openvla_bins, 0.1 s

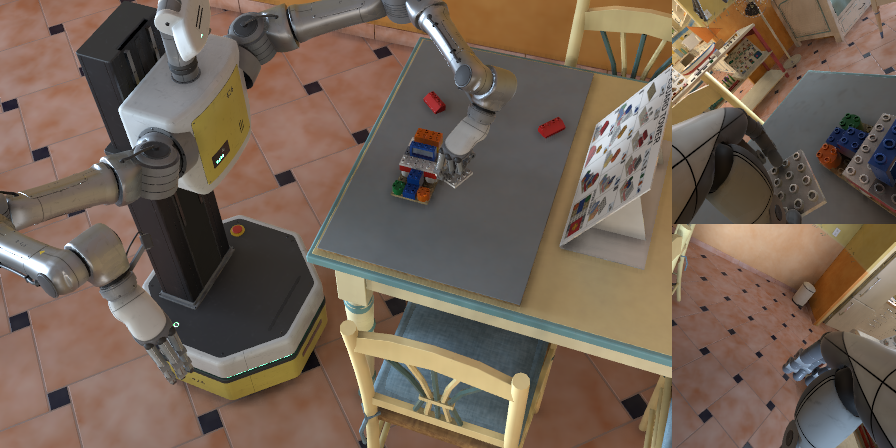R -310 226 1548, 7 62 78, 64 57 -51, 104, tips 9 -10 133, 25 112 135, 7 113 135, -11 113 131. L 279 -126 2006, 7 64 77, 71 -57 41, 32, tips 14 -17 124, 17 -82 123, 7 -48 68, -12 -46 61. Base. Camera 1608, -7 -62 -78

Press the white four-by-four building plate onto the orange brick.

128 128 128 128 128 128 255 128 128 128 128 128 128 128 128 128 128 128 128 120 113 132 128 119 118 40 128 128 128 128 128 128 128 128 128 128 128 128 128 128 128
